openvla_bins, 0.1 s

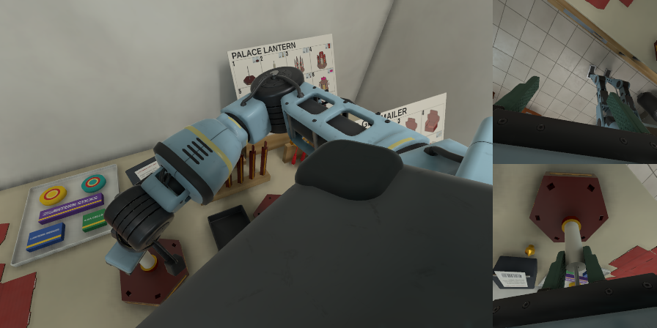R -234 186 485, -38 53 76, -34 68 -65, 27. L -435 326 31, -1 69 72, 71 -51 49, 110. Base. Head -45 46. Camera 1395, 0 -69 -72

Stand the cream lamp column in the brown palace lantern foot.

128 131 130 128 128 128 59 128 128 128 128 128 128 255 128 128 128 128 128
